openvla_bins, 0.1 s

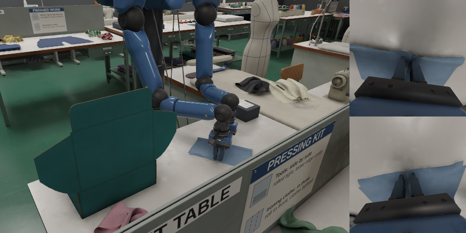R 197 181 1202, 0 87 50, -93 -19 32, 18. L 236 138 1286, -7 93 37, 93 20 -32, 18. Base. Camera 724, 3 -89 -46

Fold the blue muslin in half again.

128 128 128 128 128 128 56 128 128 128 128 128 128 56 128 128 128
